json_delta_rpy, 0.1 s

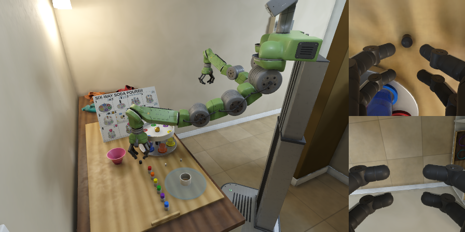R 495 -479 194, 0 0 -100, 75 66 0, 34, tips 19 -25 130, 18 25 130, -18 24 130, -18 -25 130. L 627 432 54, 0 0 -100, 92 40 0, 28, tips 18 22 146, 18 -22 147, -18 -22 146, -18 22 147. Base. Camera 139 1122 719, 34 -82 -46, -93 -38 -1

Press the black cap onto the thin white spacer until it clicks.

{"left": {"position": {"x": -0.4, "y": 0.4, "z": -6.0}}}
